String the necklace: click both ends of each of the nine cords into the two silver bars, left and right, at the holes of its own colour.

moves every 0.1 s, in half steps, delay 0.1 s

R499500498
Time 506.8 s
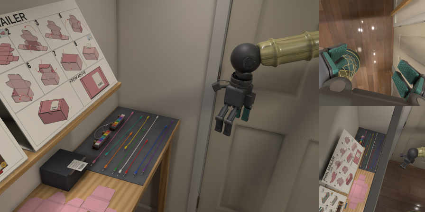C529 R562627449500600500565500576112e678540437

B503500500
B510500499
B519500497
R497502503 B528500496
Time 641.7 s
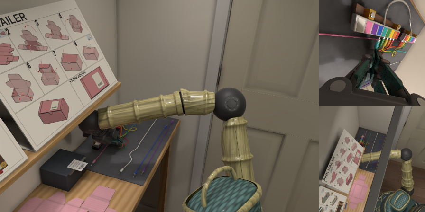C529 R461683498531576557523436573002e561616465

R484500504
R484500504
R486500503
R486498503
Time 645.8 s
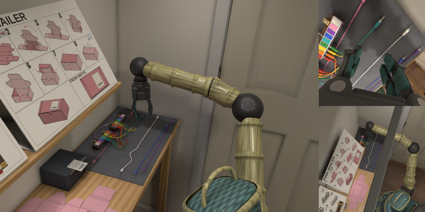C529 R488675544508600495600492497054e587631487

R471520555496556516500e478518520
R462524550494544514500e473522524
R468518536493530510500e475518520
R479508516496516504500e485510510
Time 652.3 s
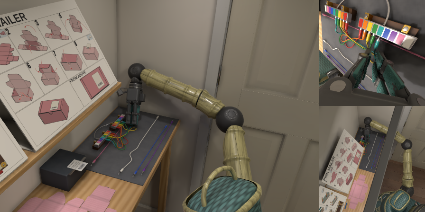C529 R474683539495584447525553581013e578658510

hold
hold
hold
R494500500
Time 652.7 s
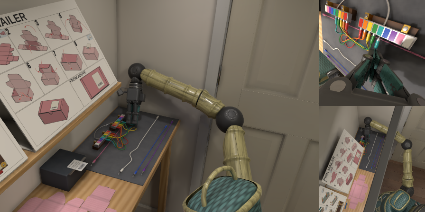C529 R475683539495584446525553581001e578658510

R487500502
R484500504
R484498504
R483498503
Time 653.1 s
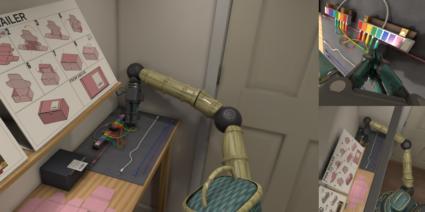C529 R473683540496584446525553581001e576658510

R482500504
R484500504
R486500503
hold
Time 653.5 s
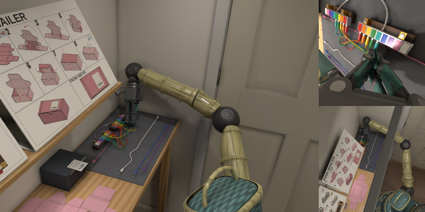C529 R472683540497584446525553581001e574658510

hold
R493500501
R499500499500504503515
R500500500
hold
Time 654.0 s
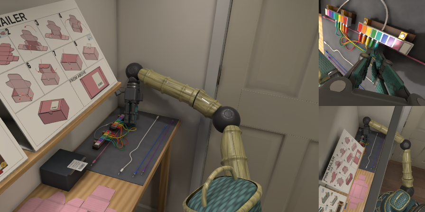C529 R472683540496584446526553581021e575658510

R499498499501500501500
R499496499
R501488499
R503478500500500500533e499500499
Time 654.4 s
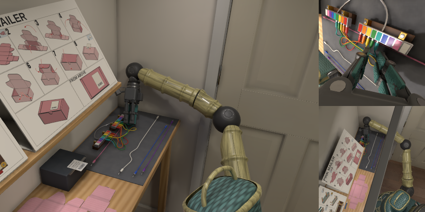C529 R472682540496584446525553581021e575658510

R503468497
R504468496
R504480496
hold
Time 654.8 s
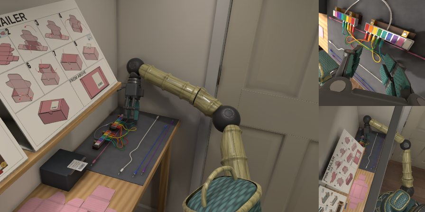C529 R473676540496584446525553581054e575657509

R500500500
hold
hold
hold
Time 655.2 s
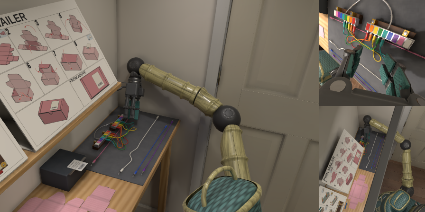C529 R473676540496584446526553581054e575657509

R513498479507492507500
R525496454514480514500
R539492429524468521500
R544496412531460525500e605494490
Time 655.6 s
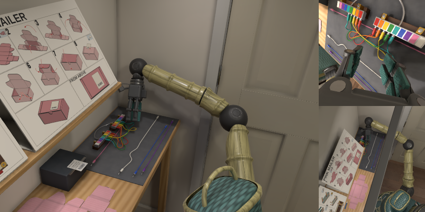C529 R478676531495589455509546588054e587654507

R551494402536456526500e609500489
R548496402540454525500e600502483
R541498401543454522500e588502482
R540498402544454521500e576502482
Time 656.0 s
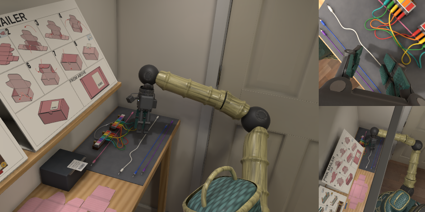C529 R487676512489597477475520595054e604654505

R534500408544452518500e566502484
R530502415544452515500e555504484
R527506421543452514500e549508487
R526508425541452515500
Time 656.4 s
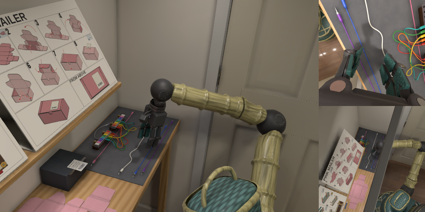C529 R494676492479598505442483580054e619655501

R522512426540452517500
R516514423537454514500
R496514424521464498500
R477512430504478479500e442452491
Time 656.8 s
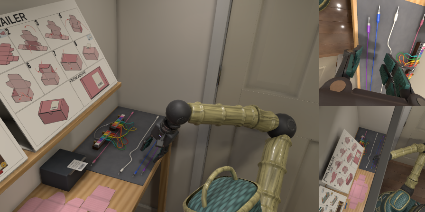C529 R498679474465591524421458545054e628656498

R460506452491490458500e395432490
R453500479484496445500e370428487
R456498493483500452500e381446490
R467498499487502465500
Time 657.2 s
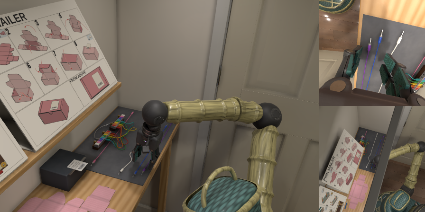C529 R489680467496599514410491543054e604642496

R484500502494500480500
hold
hold
hold
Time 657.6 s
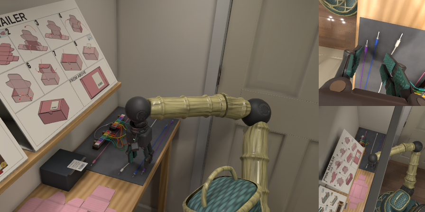C529 R487680467505599511410500543054e598640495

hold
R491506492500494500460
R486512483500488500500
R486520483500490500500
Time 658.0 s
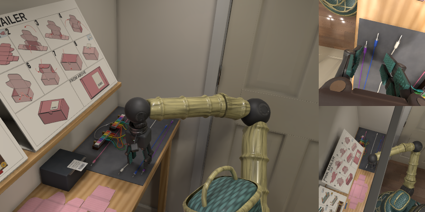C529 R485681466505599512408500539054e596640495

R490522490499492501500
R493522496
R499520499500498500500
R500516500
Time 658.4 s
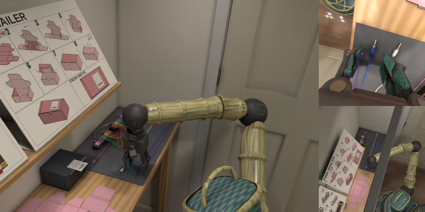C529 R484686464504599511406500535039e595641496

R497514500
R499510501501500501485
hold
R499502501
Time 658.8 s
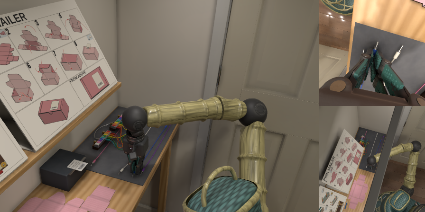C529 R484687464504599511406500535007e595641497

hold
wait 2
R497484509500508503500
R492468517503516506500e506496494
R488464530509534514500e511490489
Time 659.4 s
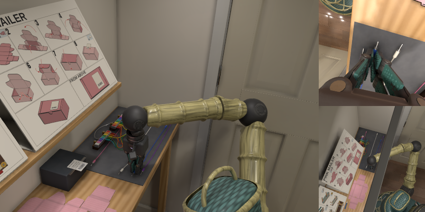C529 R484686465503599511407499537006e595641496

R482472538513552521500e520482480
R483478540517560522500e517474474
R481488540520560520500
R476492538521560518500
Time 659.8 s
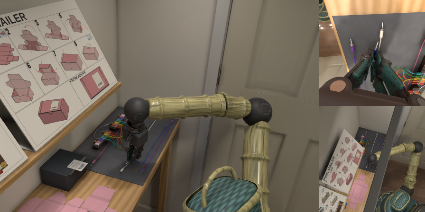C529 R480680474495597522430481569006e598636491

R472494537524562518500e481460459
R469496537527562515500e464456457
R466500537528560511500e447452451
R465502536528560505500e430450446
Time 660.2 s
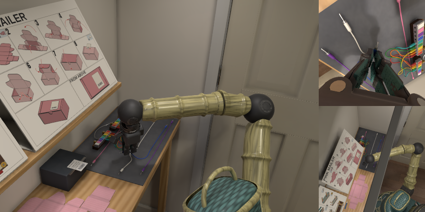C529 R474679483499591540471461587006e591626482

R462504536528562503500e413454443
R455508537530562501500e396460443
R454512536530558498500e388470446
R459514530523542497500e405484460
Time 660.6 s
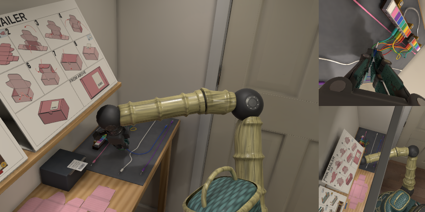C529 R466680491520581555511443581006e570618470

R468514522514526497500e432496478
R478510514507512499500
R479508507
R484502504500500500500
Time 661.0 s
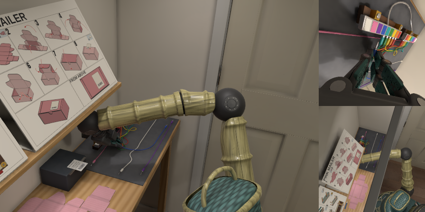C529 R459683496531576557523435573006e559618467

R487500504
R489500503
R487500502
hold
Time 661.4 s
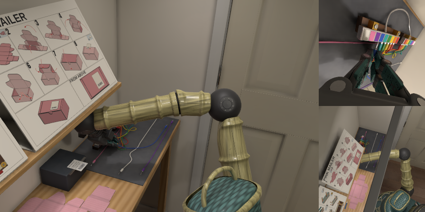C529 R456683496531576557523436573006e556618467

hold
hold
R494500500
R493500501
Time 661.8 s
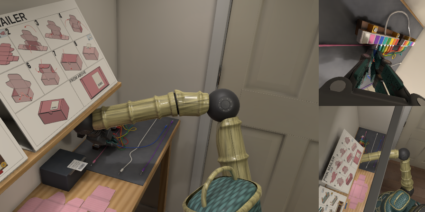C529 R456683497531576557523436573006e556618467

hold
R500500500500500500510
R501500499500500500506
hold
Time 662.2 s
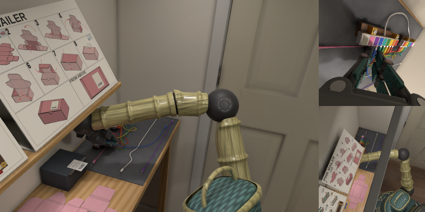C529 R455683497531576557524436573015e555618467

hold
R503500500
R516500496
R528500491e530498507
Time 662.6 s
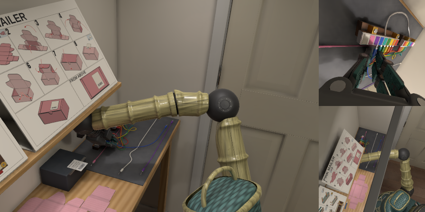C529 R456683497531576557523436573012e556618467

R524500493e524500507
R510500498500500500500
R501498499
hold
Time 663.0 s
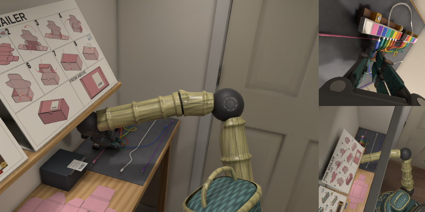C529 R460683495531576557523435573013e560618468

R499500499500500500487
hold
hold
hold
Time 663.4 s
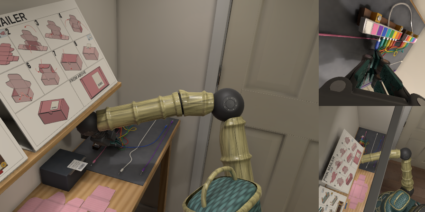C529 R460683495531576557523436573001e560618467

hold
R496500501
R489500503
R486500503
R484500504
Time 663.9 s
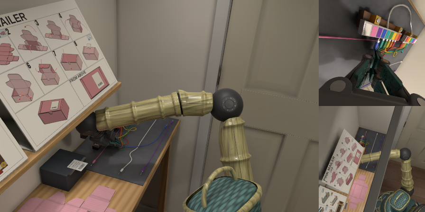C529 R459683496531576557523436573001e559618467

R484500504
R484502504
R489500503
hold
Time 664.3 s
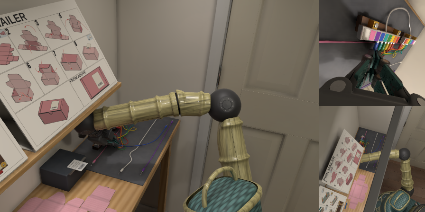C529 R457683496532576557524436573001e557618467

hold
R494502500
R499502499500498503515
hold
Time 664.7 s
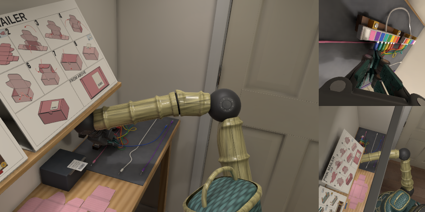C529 R457683496532576557524436573001e557618467

hold
hold
R500498500
R499490496
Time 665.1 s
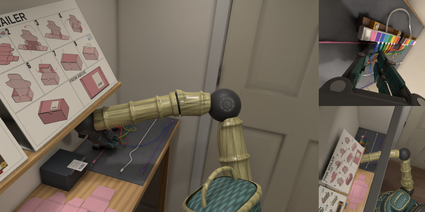C529 R457683496531576557524436573021e557618467

R498480490500500500533
R500472486e504494493
R503470486e507494493
R504482490
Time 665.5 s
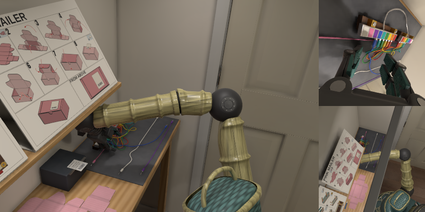C529 R457678494531576557524436573054e558617465

hold
R500500500
hold
R503498497
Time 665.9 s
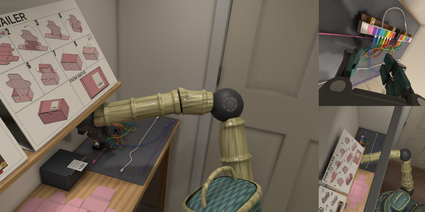C529 R457677493531576557524436573054e558617465

R523498494500504500500
R549496490500510500500
R581494495500526500500e549490498
R600496503499544501500e557494502
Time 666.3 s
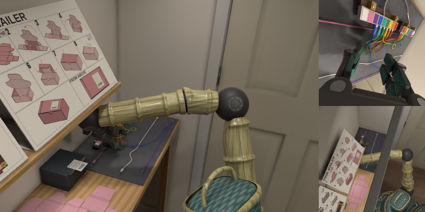C529 R465676492534576555528436571054e562615464

R603498520490554507500e564502515
R597496533482560513500e572512529
R590496543476562519500e580520539
R580498550476560524500e585526542
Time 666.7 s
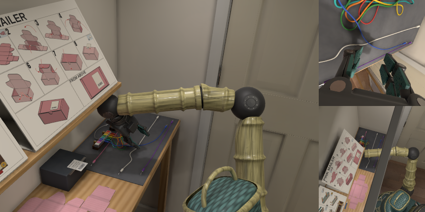C529 R489676498546585526564448557054e581617469

R573500554479558530500e592532540
R567502557482558533500e597536536
R561500557485558533500e596538530
R554502559489558534500e595538526
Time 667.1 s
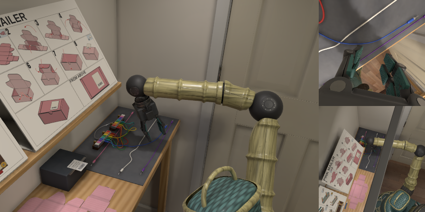C529 R502676509531595499590470532054e597622476

R549504562495558534500e595538517
R543506565499558533500e586536512
R529508568502560524500e561526504
R516510569504562516500e531514500
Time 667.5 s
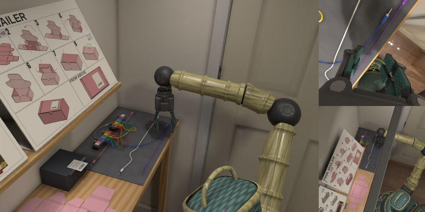C529 R513678523504599487599495489054e618631480

R496510558504550507500
R483508543501532501500
R482504521500516500500
hold
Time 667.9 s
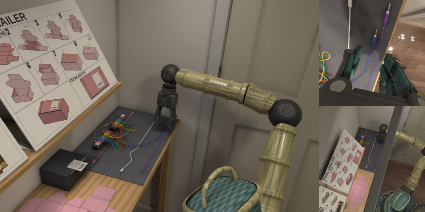C529 R512680534495599488591500458054e619632480

hold
hold
R501508504501492499461
R503514508501484499500
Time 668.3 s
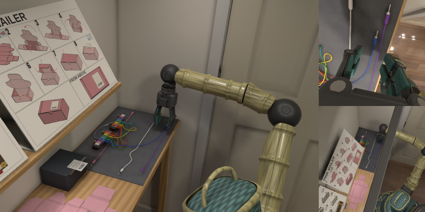C529 R512680534495599489590500457054e618631480

R502520510500486500500
R503522506500492500500
R501522501e507512510
R499518501
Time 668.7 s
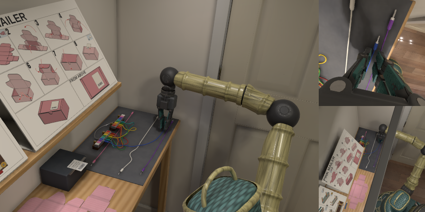C529 R512685536496599489594500465015e619634483

R493510501
R487502502
R490502502
R497504500
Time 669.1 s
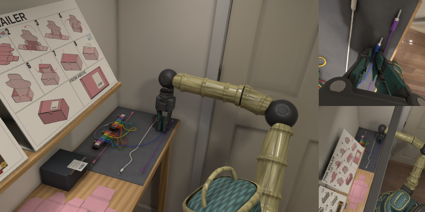C529 R510687537496599489594500465015e617634484

R500506500
R500504500
hold
R500502500500498500493
R500502500500498500493
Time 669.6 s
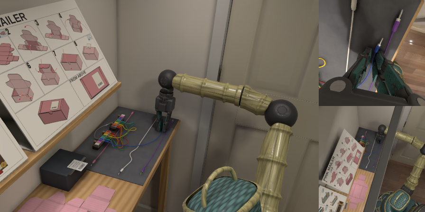C529 R510687537496599489594500465015e617634484

R500502500500500500485
hold
hold
hold
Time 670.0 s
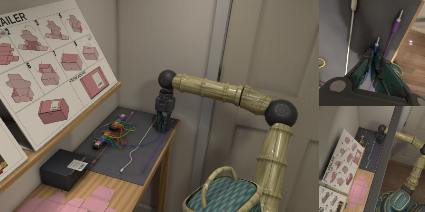C529 R510688537496599489594500466006e617634484

hold
hold
R491484497500494503500
R483468497501482507500
R474464495503462511500e497512514
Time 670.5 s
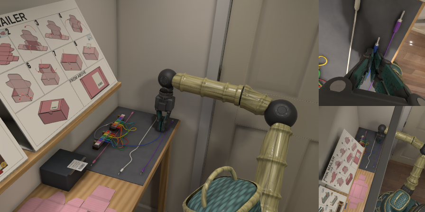C529 R509686537495599489595501469006e617634484

R469470495503446517500e502524527
R466482498500438520500e500532534
R465488499499436521500e493534535
R465492502497436520500e485536538
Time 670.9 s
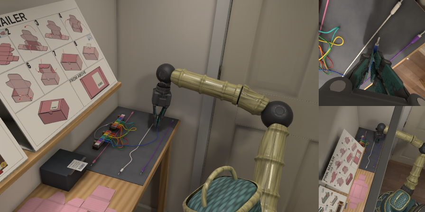C529 R502680536486598486597516516006e615640491

R463494503495436520500e475536540
R459498505492436520500e464534540
R459502507489436517500e452532540
R456504510487436516500e438530540
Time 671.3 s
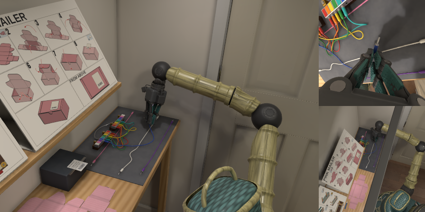C529 R493679537483595472576531558006e607647499

R452504512486436514500e424530538
R449508512485436513500e410530535
R448512513485440510500e401528529
R453514510486454506500
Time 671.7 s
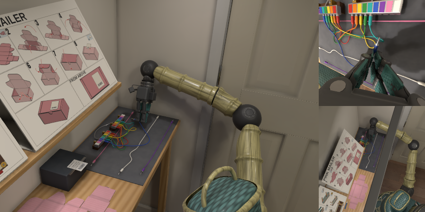C529 R483681540492589455538545581006e589654507

R460514506492472503500
R473510505496488501500
R480504503
R484502504
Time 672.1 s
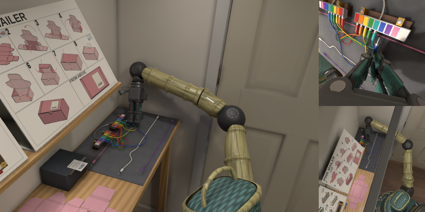C529 R476683542497587450527549583006e578656508

R486500503503500500500
R487500502
R489500503
hold
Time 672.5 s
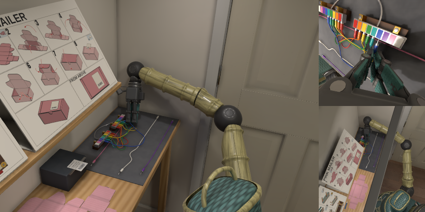C529 R474683543497587451526548584006e575656508

R494500500
hold
hold
R496500501
R494500500
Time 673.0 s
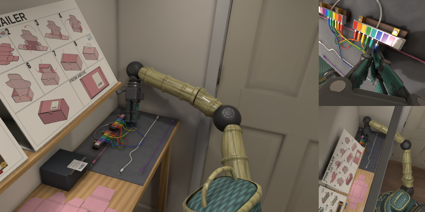C529 R473683543497587451526548584006e575656508

hold
R497500500500500500510
R497500500500500500507
hold
